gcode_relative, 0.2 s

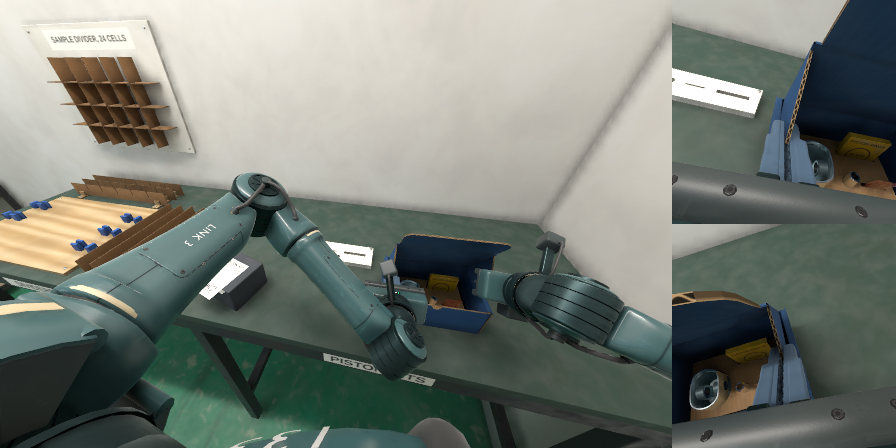R 511 -146 133, 75 9 -66, 11 -99 -1, 2. L 477 45 107, 93 16 -34, 18 -98 1, 3. Base. Head 22 35. Camera 111 32 498, 76 30 -58, 37 -93 0

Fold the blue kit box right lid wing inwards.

T1 G91 G1 X0.0 Y0.0 Z0.0 A0.0 B0.0 C0.0 S0.0
T2 G91 G1 X-0.2 Y1.0 Z-0.6 A0.0 B0.0 C0.0 S0.2
